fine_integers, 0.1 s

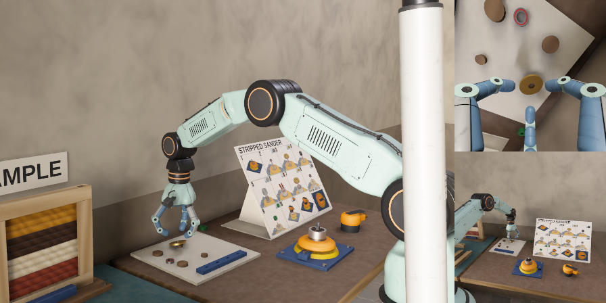R 635 -95 895, 0 0 -100, 99 -10 0, 53, tips 0 -35 136, 30 17 136, -29 17 136. Base. Camera -204 850 1365, 57 -80 -18, -81 -59 3
63509,-9519,89522,-23341,-21014,51,5303,0,-3486,13568,3015,1721,13560,-2935,1710,13582,0,0,0

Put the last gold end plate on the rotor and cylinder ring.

63539,-9510,89486,-23364,-21101,-69,5333,0,-3450,13588,2989,1794,13631,-2961,1724,13605,15,10,1
